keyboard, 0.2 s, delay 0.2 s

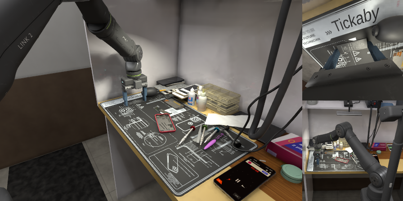R -81 381 784, 0 100 0, 87 0 50, 87. Camera 394, -1 44 90, 100 2 0

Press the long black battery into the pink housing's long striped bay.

> d21 r8 s31 q9 x10
